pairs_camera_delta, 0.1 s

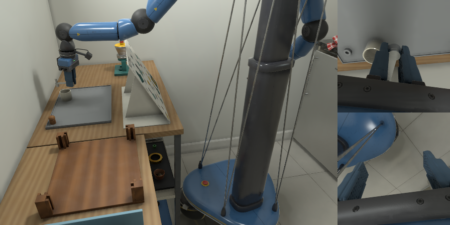R 529 -60 1512, -2 82 57, 33 -53 78, 94. L -439 -134 1179, -8 86 50, -14 49 -86, 21. Base. Camera 1420, -2 -87 -49

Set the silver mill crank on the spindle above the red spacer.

R: position x=+0 y=+0 z=+0 rotation rx=+0.0 ry=+0.0 rz=+0.1 | L: position x=+8 y=-43 z=+34 rotation rx=+0.4 ry=+7.6 rz=+3.8 grip=-20
